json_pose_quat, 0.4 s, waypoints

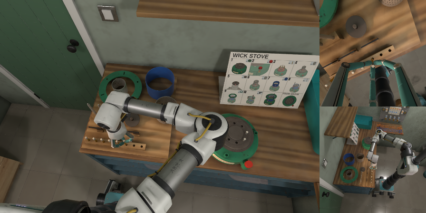R 364 -80 951, 0 0 -100, -84 -55 0, 6, tips 0 -9 199, 8 5 200, -8 5 199. Base. Camera 109 -331 1893, 44 10 -89, 14 -99 -4
{"arm": {"position": [0.364, -0.080, 0.951], "rotation": [0.000, -0.879, 0.476, -0.002], "gripper": 0.006, "thumb": [0.000, -0.009, 0.199], "index": [0.008, 0.005, 0.200], "middle": [-0.008, 0.005, 0.199]}, "base": [0.000, 0.000, 0.000]}

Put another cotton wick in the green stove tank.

{"arm": {"position": [0.374, -0.124, 0.999], "rotation": [0.000, -0.879, 0.476, -0.001], "gripper": 0.000, "thumb": [0.000, -0.004, 0.198], "index": [0.001, 0.001, 0.198], "middle": [0.001, 0.000, 0.196]}}
